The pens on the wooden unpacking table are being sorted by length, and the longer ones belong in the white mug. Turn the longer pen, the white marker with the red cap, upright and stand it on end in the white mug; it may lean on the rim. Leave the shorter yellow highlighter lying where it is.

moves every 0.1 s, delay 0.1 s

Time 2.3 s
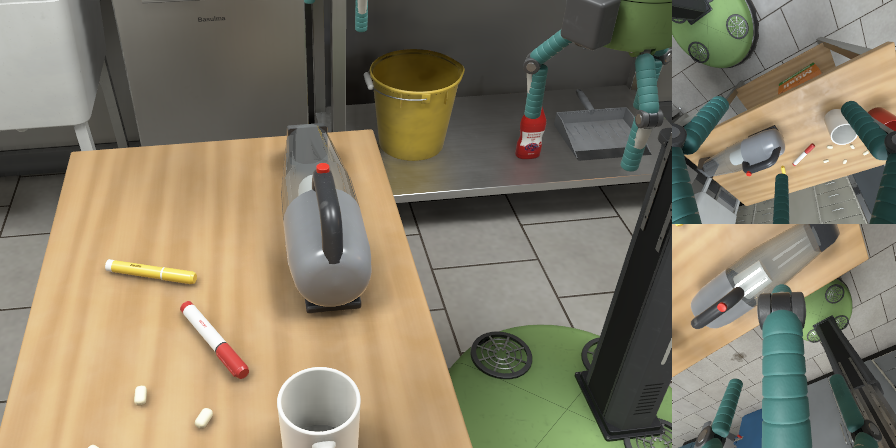C540 R504596463500600500488500599102e521553529 L555590386500600500512500401102e619545361

hold
L496505502500501501500
L488512504501501503500
L478522506501504506500
L468529507501508510497
L463531508501512513500
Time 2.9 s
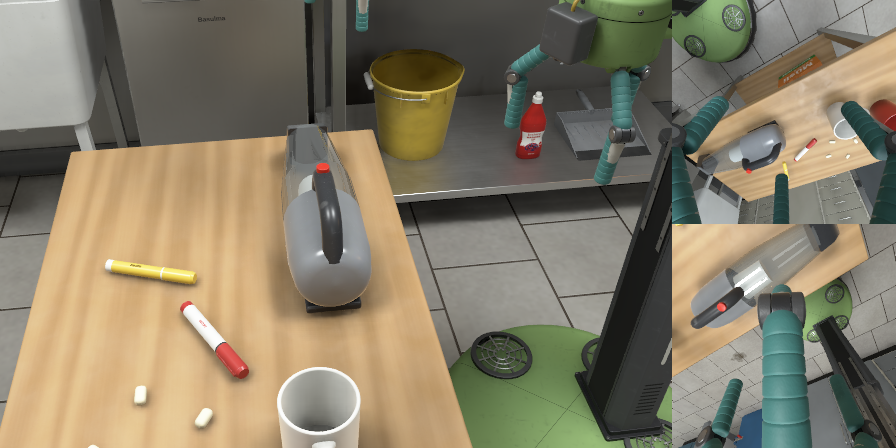C540 R504596463500600500488500599102e521553529 L548597387493600501507502400099e615551360

L461530508500514514492
L460529508498515513500
L458528507497516512490
L455529506495517509500
L452530505493517505491
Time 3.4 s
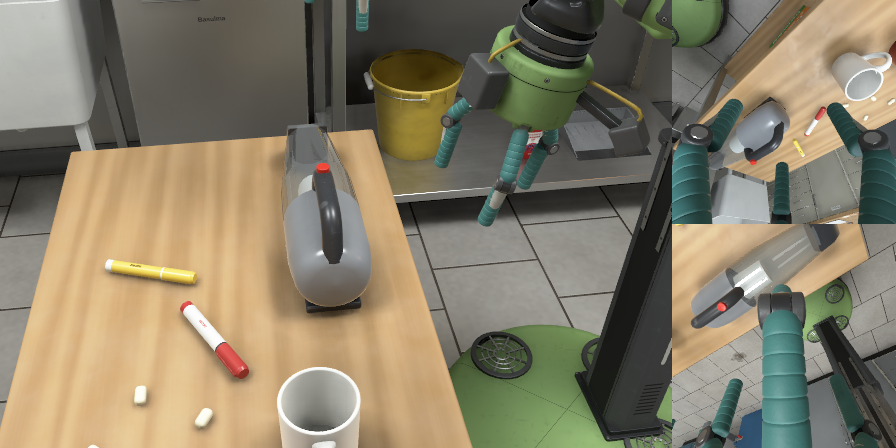C540 R504596463500600500488500599102e521553529 L527612391474597503479497402079e603575359

L451531506491518501500
L451530505490518498490
L453530504490518497500
L453530503491518497491
L454530502491518497500
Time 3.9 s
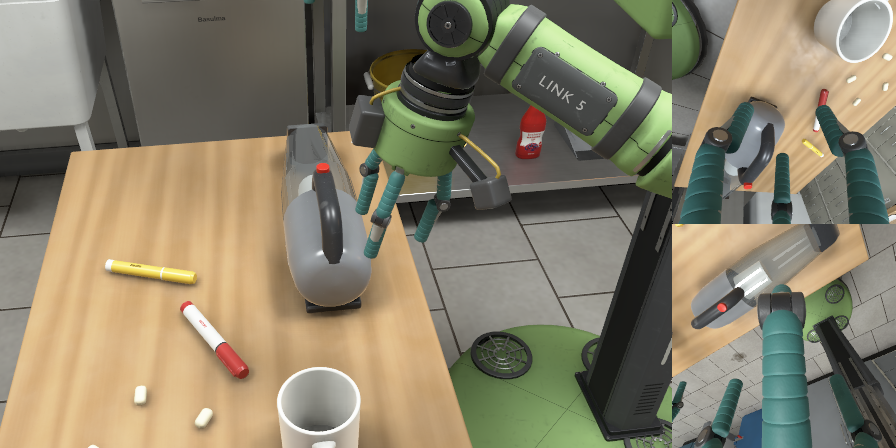C540 R504596463500600500488500599102e521553529 L504627393478597496451486414055e580592370

L454531501492519497492
L454532500492519497500
L455533500492519497500
L456535500493517497500
L457538500494515496500
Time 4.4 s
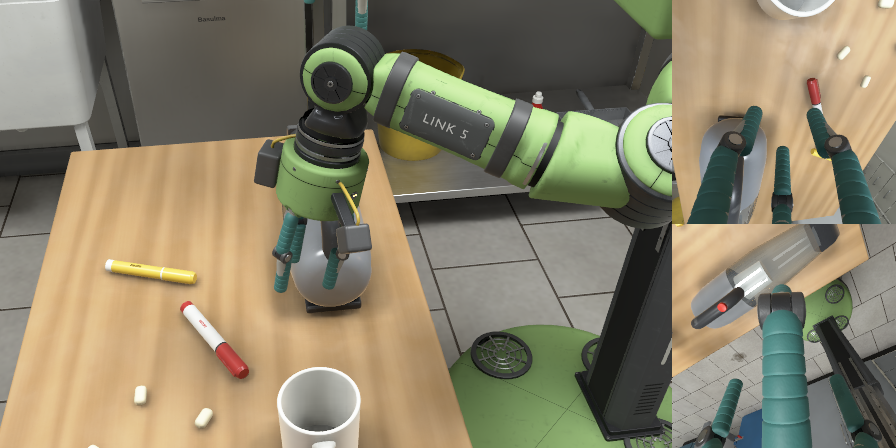C540 R504596463500600500488500599102e521553529 L483642394482598491427481434047e563596383

L461538499495511497500
L467536498497507498500
L476530498498503499500
L484523498
L491513498
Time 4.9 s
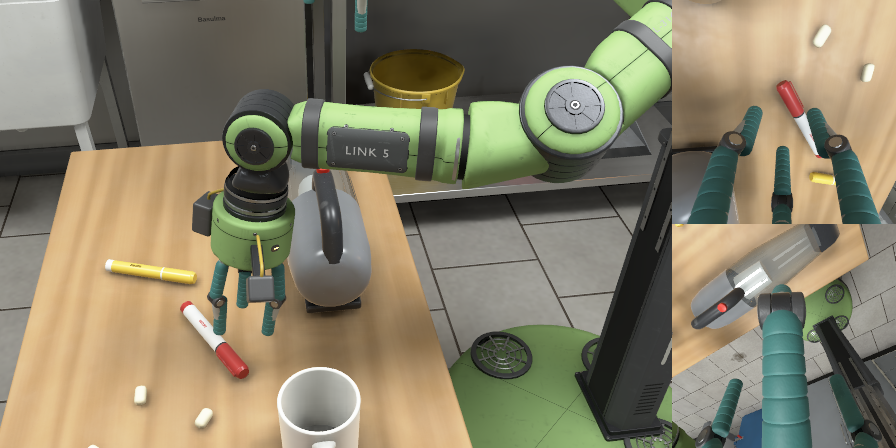C540 R504596463500600500488500599102e521553529 L471657394485598489421482441047e549595398

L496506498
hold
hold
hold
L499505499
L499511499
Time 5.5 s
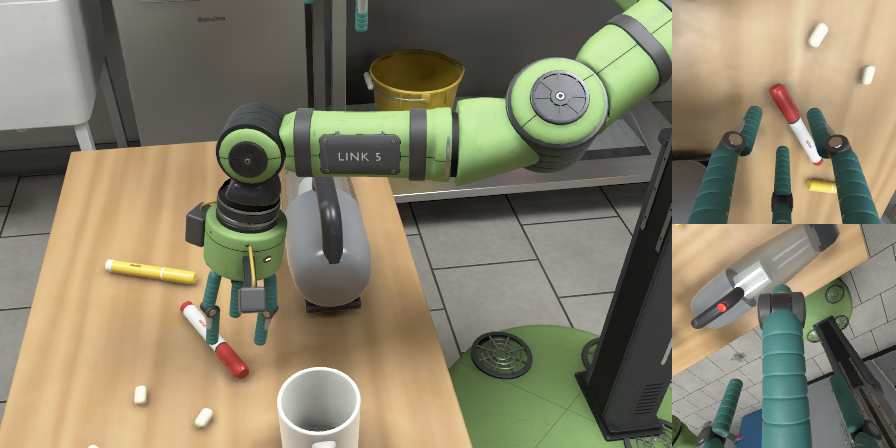C540 R504596463500600500488500599102e521553529 L470658394485598489421481441047e548595400

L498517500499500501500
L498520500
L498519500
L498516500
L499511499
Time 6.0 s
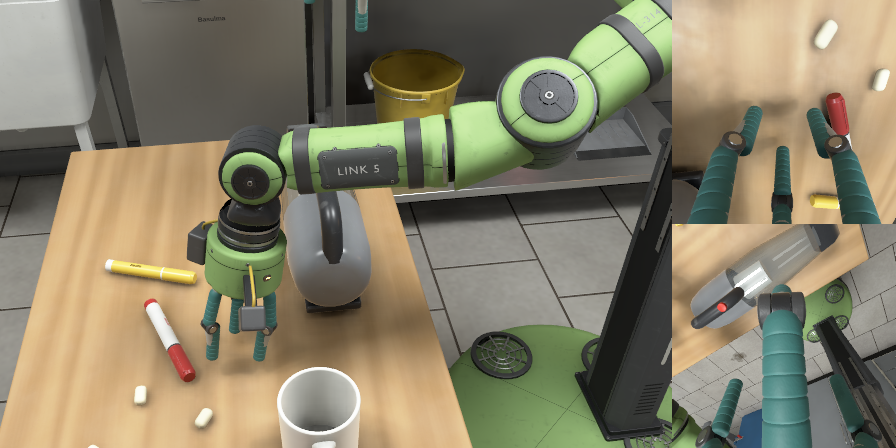C540 R504596463500600500488500599102e521553529 L469667393484598488422480441047e547596404

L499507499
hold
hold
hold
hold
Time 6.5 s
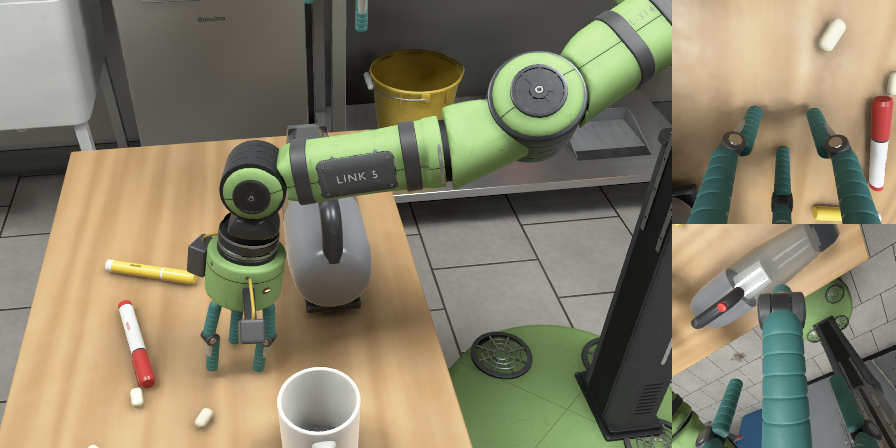C540 R504596463500600500488500599102e521553529 L469668393484598488422480441047e546596406

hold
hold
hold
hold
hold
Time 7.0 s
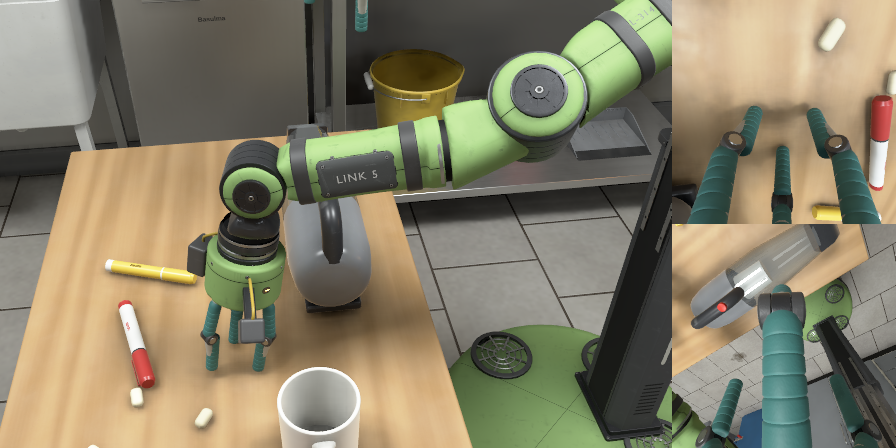C540 R504596463500600500488500599102e521553529 L469668393484598488422480441047e546596406

L499491501
L497482501499501501500
L491473501498505504500
L485471500496509507500
L477473500495511509500
L472477499494512510500
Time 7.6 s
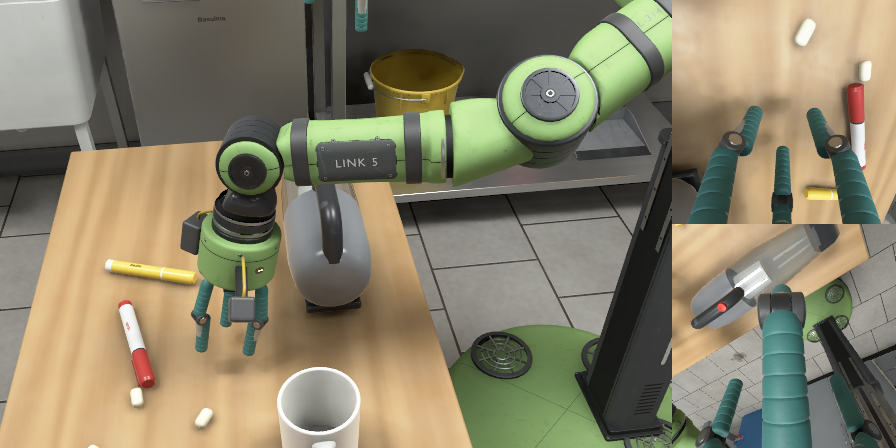C540 R504596463500600500488500599102e521553529 L465659393477596486419473448047e547595401

L470483500494512510500
L471487500495511509500
L476492499496507507500
L481493499498504504500
L490497500499502502500
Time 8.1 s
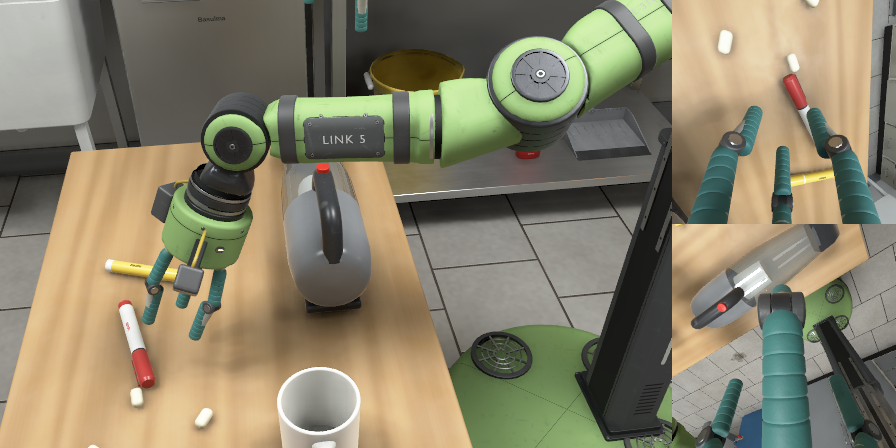C540 R504596463500600500488500599102e521553529 L452652393462591484417458464047e543590406

hold
hold
L500500499
hold
hold
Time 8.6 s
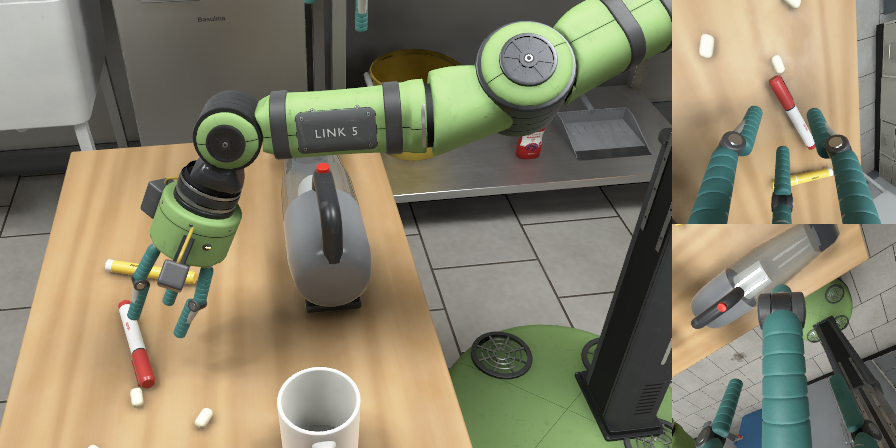C540 R504596463500600500488500599102e521553529 L450651393461590484417457465047e542589407

hold
hold
R500499500e500501500 Le500501498
Re501503499 Le500503496
Re501504499 L500499499e501507495
Re502505498 Le501509494
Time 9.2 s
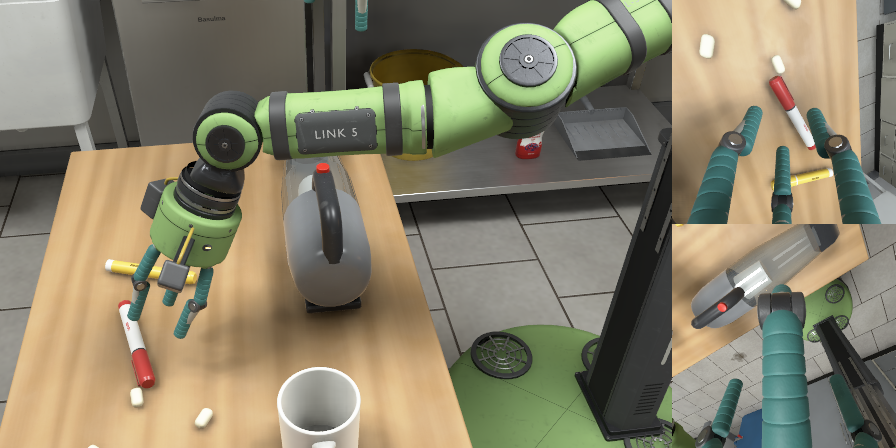C540 R504595463500600500488500599102e521554529 L450651393461590484417457465047e542591406

Re502506498 L499499500e501511493
Re502508497 Le501512493
Re503508497 Le501514493
Re503509496 Le501514493
Re503510496 Le501515494
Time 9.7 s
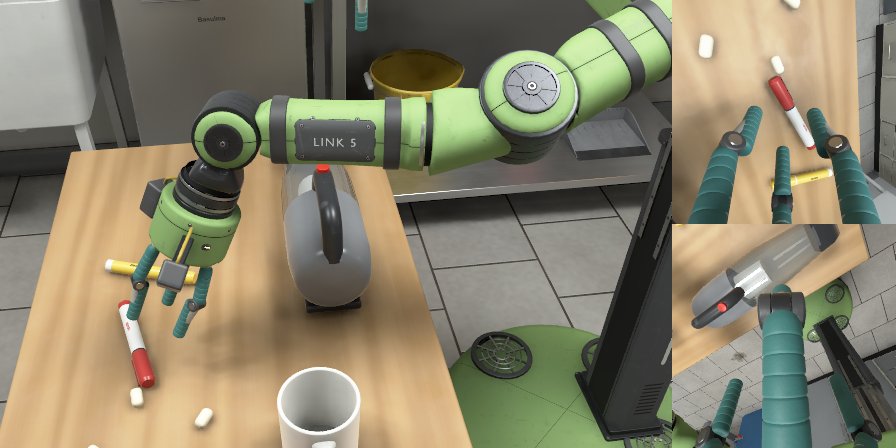C540 R504595463500600500488500599102e522558528 L450651393461590484417457465047e543597403

Re504510495 L500499500e500515495
Re504510495 Le500515495
Re505510495 Le499514495
Re505510494 Le499514496
Re506510494 Le499514497
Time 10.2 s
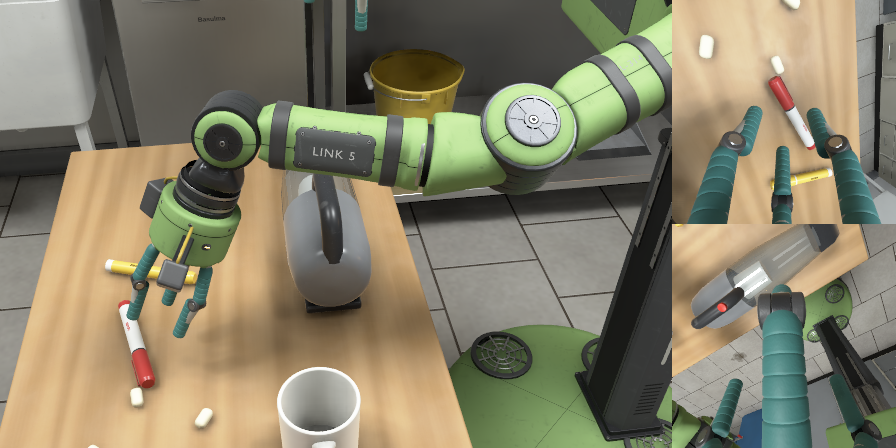C540 R504595463500600500488500599102e524563526 L450651393460590484417457465047e543604401

Re506510494 Le499514498
Re506510493 Le498513498
Re507510493 Le498513499
Re507510492 Le498513499
R500500500e508510492 Le498512499
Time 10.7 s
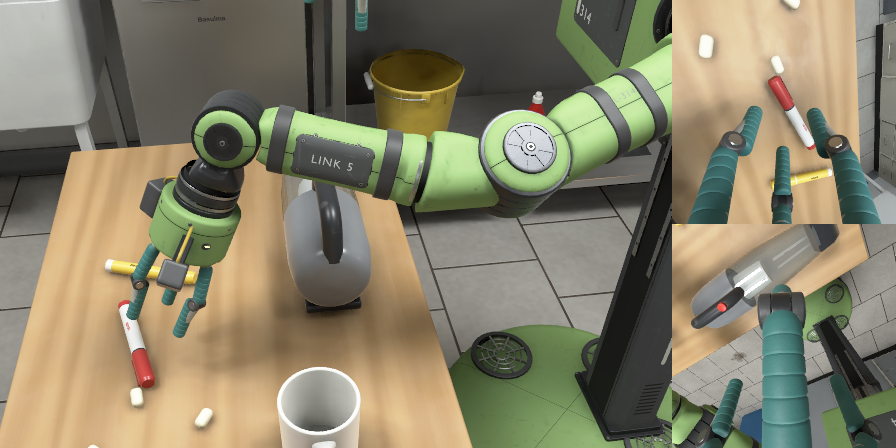C540 R504595463500600500488500599102e527567522 L450651393460590484417457465047e542610400

Re509508492 L500501500e498511500
Re508505494 Le498509500
Re508502496 Le498507501
R500501500e506501497 Le499506501
Re505501497 Le499505501
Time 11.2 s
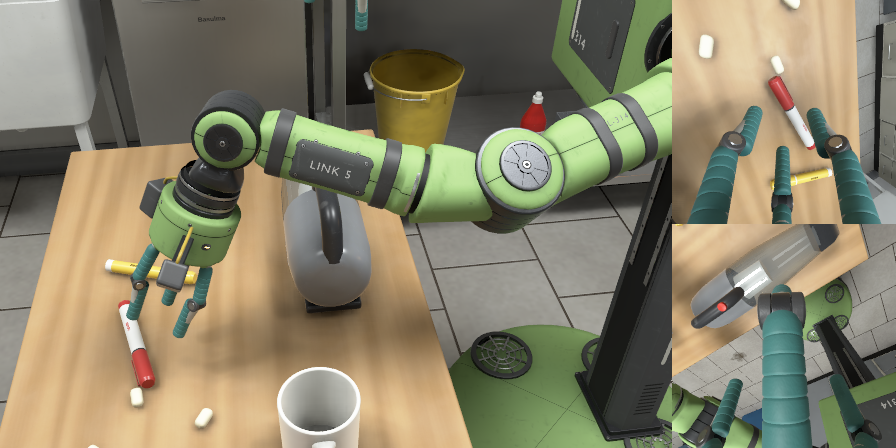C540 R504595463500600500488500599102e531570520 L450651393461590484417457465047e541614400

hold
hold
hold
L498509499500500500497
L497517498500500500494
L494526497
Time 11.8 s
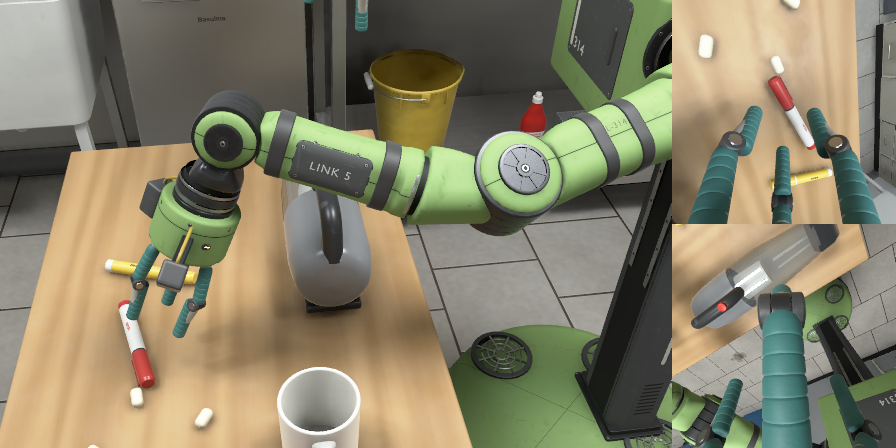C540 R504595463500600500488500599102e532570519 L450654393461590484417457465041e541616401

L492528497
L492529497
L492525496
L493520497
L494515497
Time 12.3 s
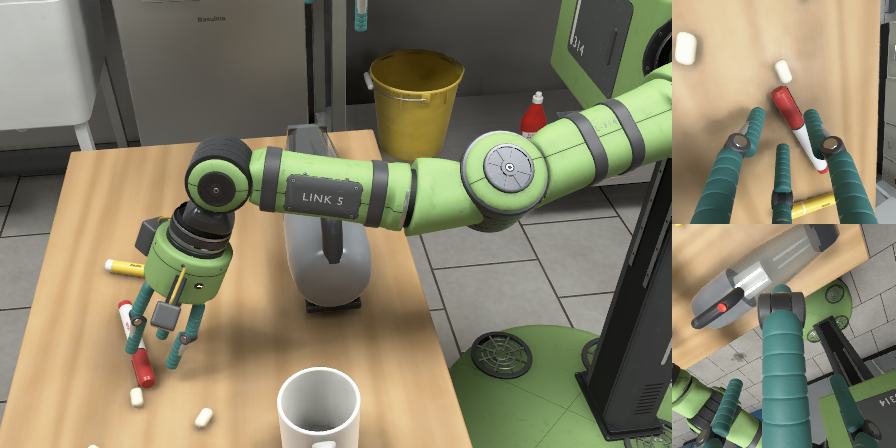C540 R504596463500600500488500599102e532570519 L446666391461591484416458465041e538617407

L496510498
L497506499
hold
hold
hold
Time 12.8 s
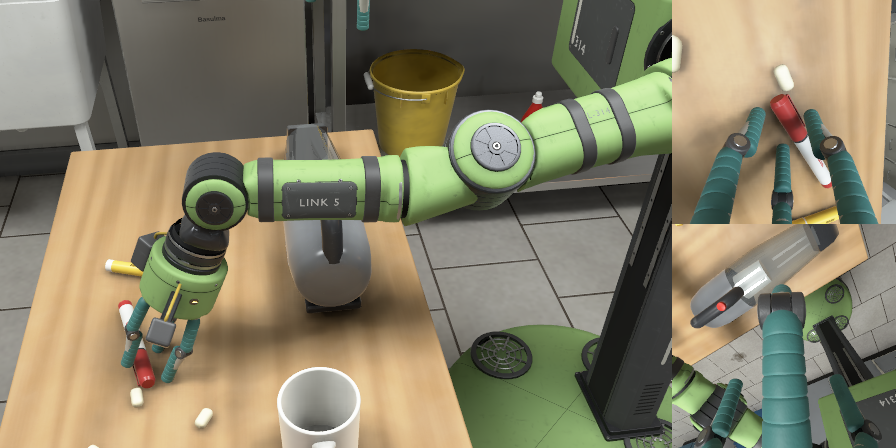C540 R505595463500600500488500599102e532570519 L445668391461590484416457465041e536615411

L498504499500500500478
hold
hold
hold
L501502500
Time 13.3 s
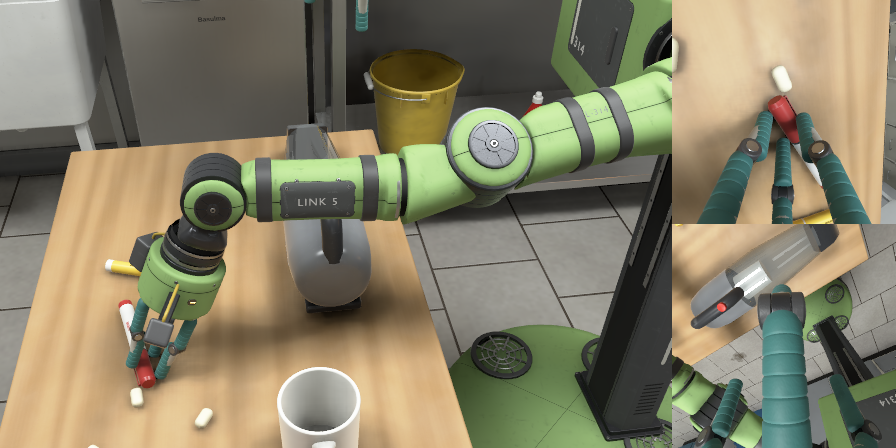C540 R504596463500600500488500599102e532570519 L445668391460590484417457465026e536615411

L503495500
L506486500500500500493
L512471498497502499504
L518462496494504498500
L519461494489506497500
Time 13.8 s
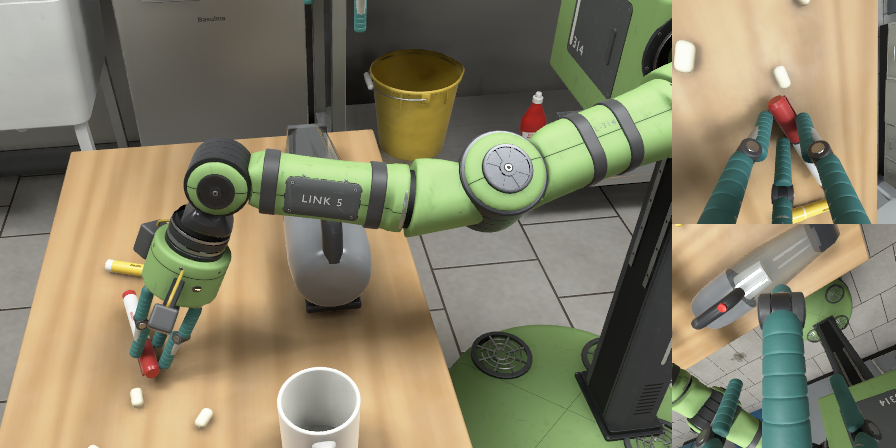C540 R504596463500600500488500599102e532570519 L449659390461590481415457469026e540617402

L517466492485508497500
L516471490483510496500
L516472488482510496500
L516473487482510496500
L516474487482510496500
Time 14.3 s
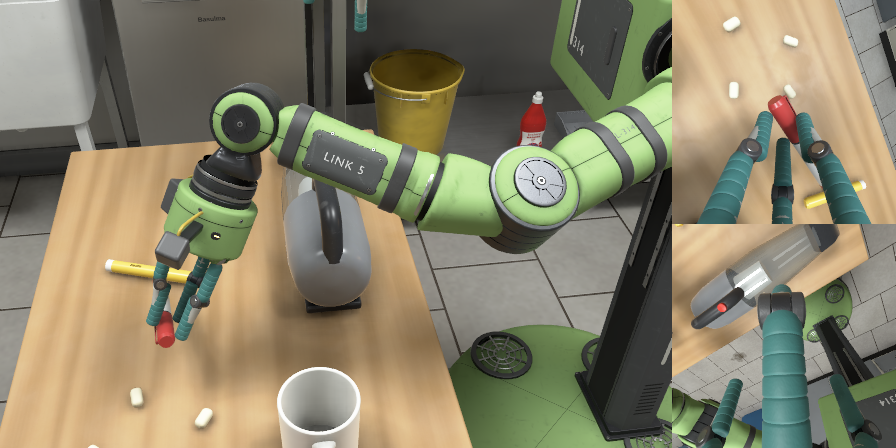C540 R504596463500600500488500599102e532570519 L457643385461584462410456496026e545615393

L517475486482510496500
L517476486482509496500
L517476485483509496500
L517477484483509496500
L518477483482510496500
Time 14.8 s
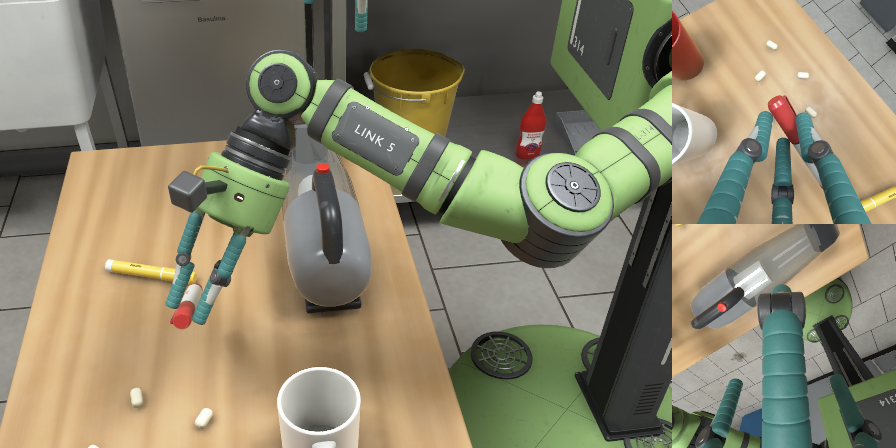C540 R504596463500600500488500599102e532570519 L464633378459574447409464520026e550612385

L519479482482510497500
L519480482482510497500
L519481481483510496500e520491480
L520481481483510496500
L520482480483509496500
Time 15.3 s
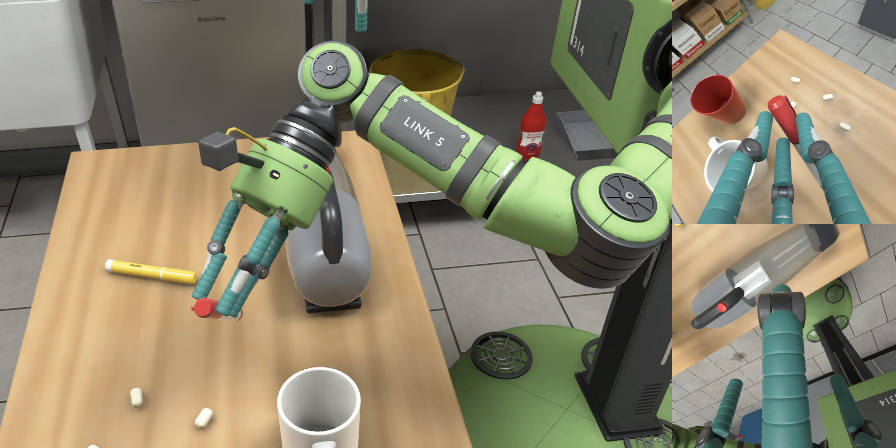C540 R504596463500600500488500599102e532570519 L473623370452559435413478544026e560609375

L521485480482509496500
L522487480482509496500
L525491479484509497500
L527494477487508497500
L524499480491505498500
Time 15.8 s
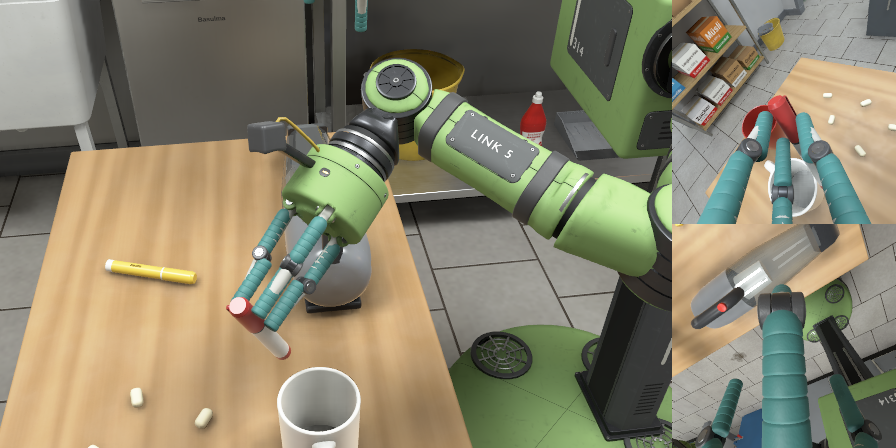C540 R504596463500600500488500599102e532570519 L485618360445543428420497560026e575608366

L519502485495502499500
L510503492
hold
hold
hold
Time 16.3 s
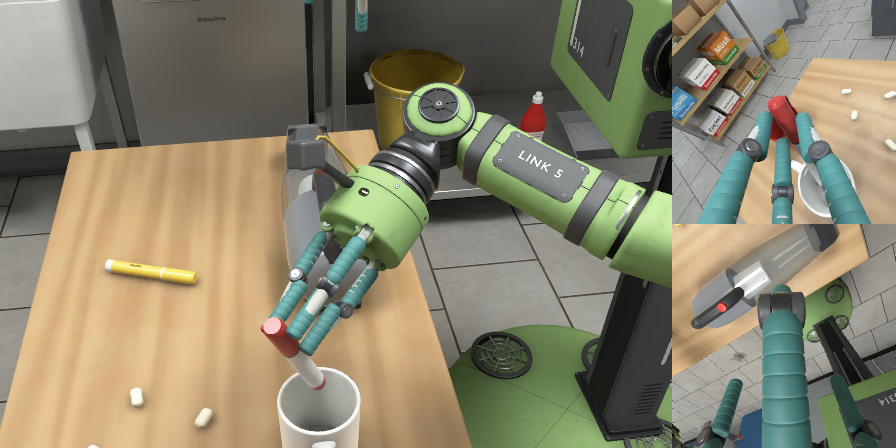C540 R504596463500600500488500599102e532570519 L489618356444540428421500561026e582608363

hold
L500507500
L500516501
L501526501
L502531502
L503535502
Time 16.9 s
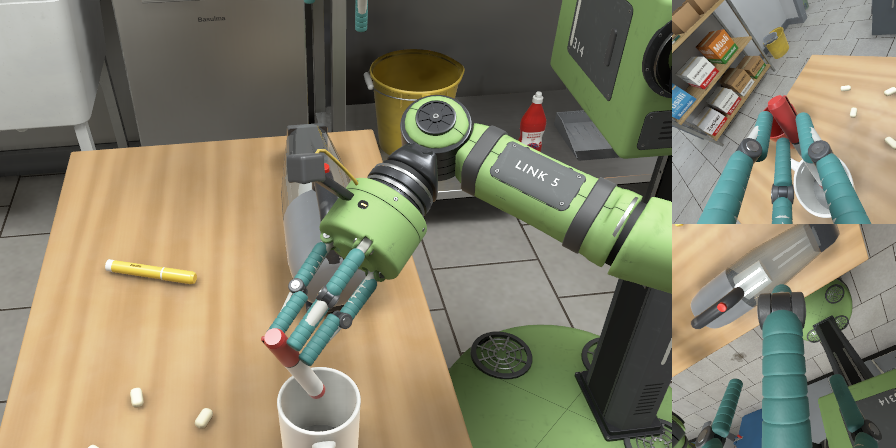C540 R504596463500600500488500599102e532570519 L490625356444540428421500561026e582611363

L503537504
L503535504
L503530504
L502523503
L501517502
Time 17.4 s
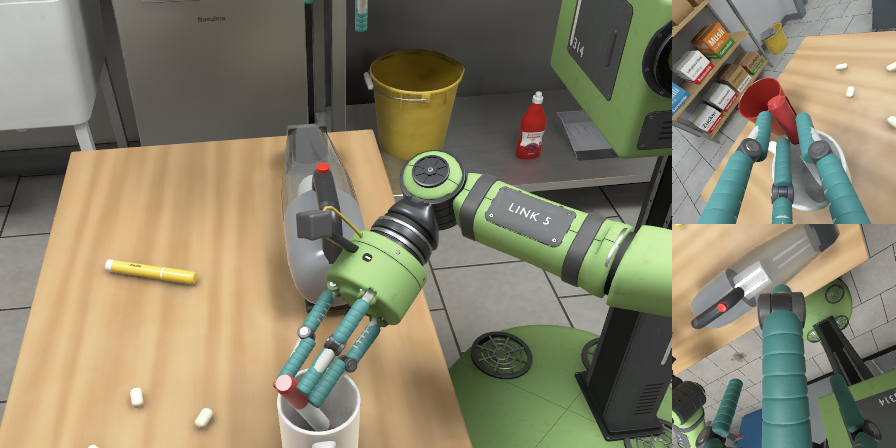C540 R504596463500600500488500599102e532570519 L491641358444540428421500561026e583615363

L500510501
L500505500
hold
hold
L501501500500500500510
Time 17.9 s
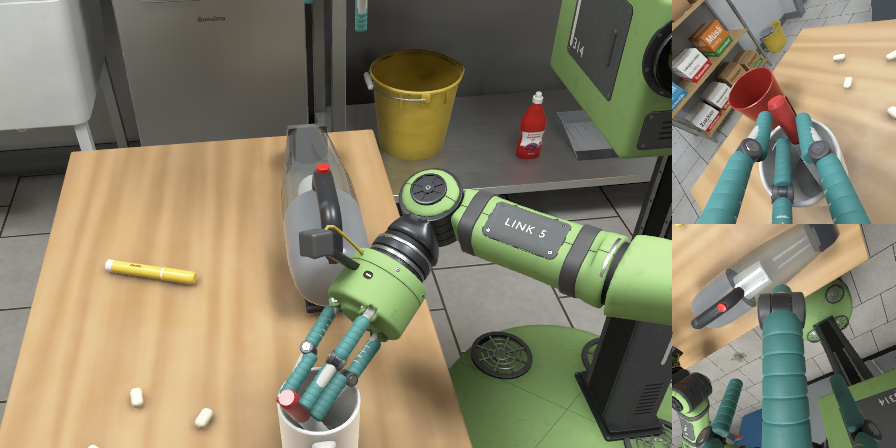C540 R504596463500600500488500599102e532570519 L491644358444540428421500561026e583616363

L500501500500500500508
hold
hold
L501499501
L503495503
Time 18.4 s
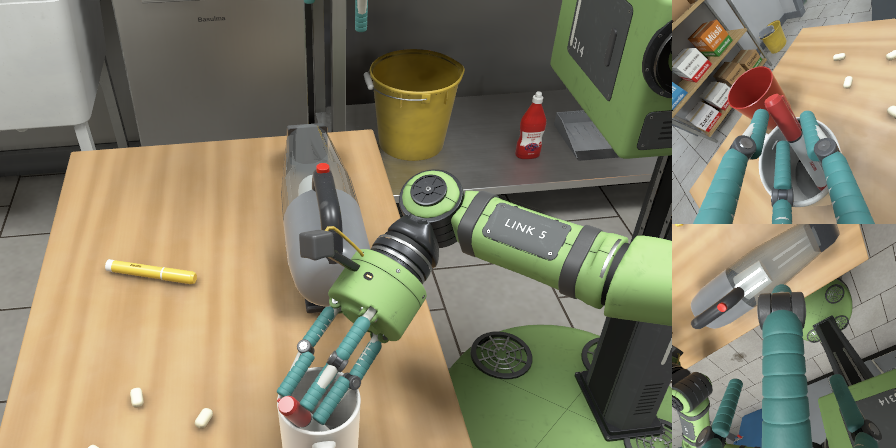C540 R504596463500600500488500599102e532570519 L491644358444540428421500561034e583616363

L505490506
L508482511
L512476515500500500521
L514468519
L516463520500500500540e499486499
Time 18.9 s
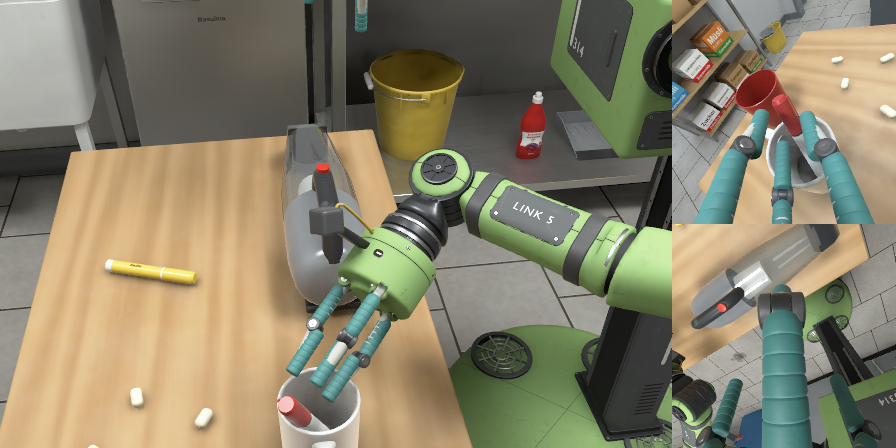C540 R504596463500600500488500599102e532570519 L495637363443540428421500562041e584614363

L515462520500500499532
L514464518500500499516
L511471514
L508479510
L504489505
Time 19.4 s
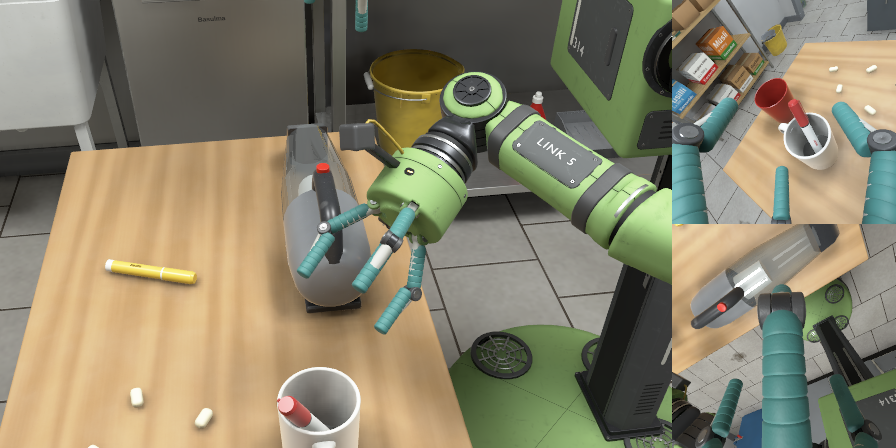C540 R504596463500600500488500599102e532570519 L501621371443540428421500562090e582609363

hold
hold
L500500500
hold
hold
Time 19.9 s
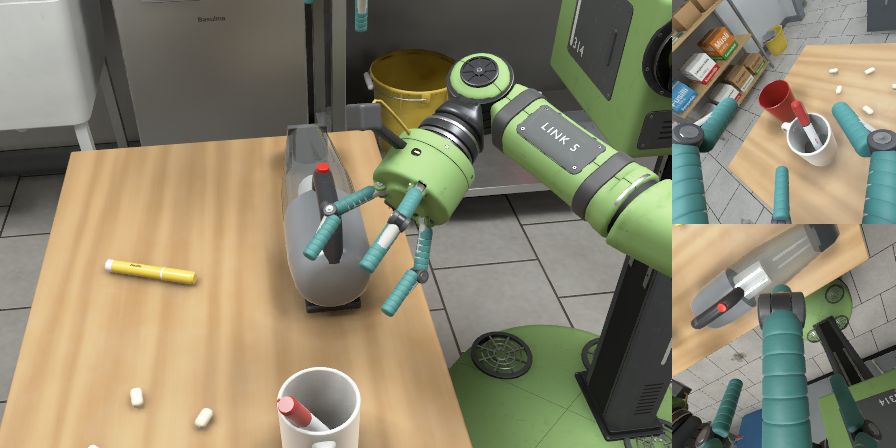C540 R504596463500600500488500599102e532570519 L502619372444540428421500562090e582608363

hold
hold
hold
hold
hold
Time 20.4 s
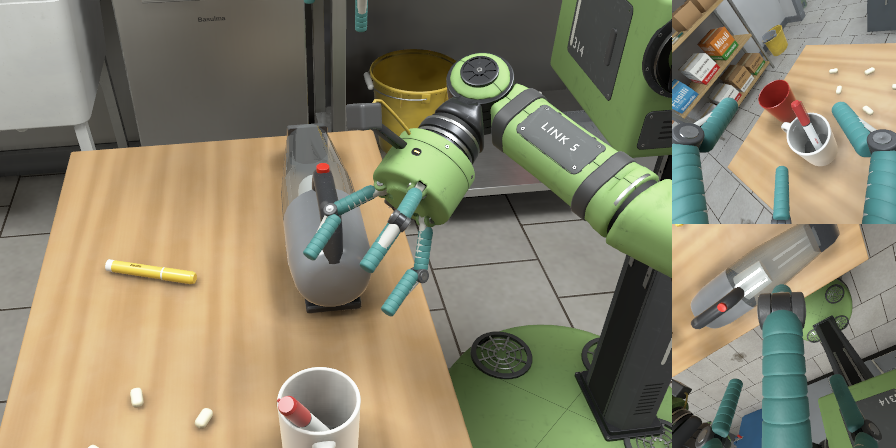C540 R504596463500600500488500599102e532570519 L502619372444540428421500562090e582608363

done
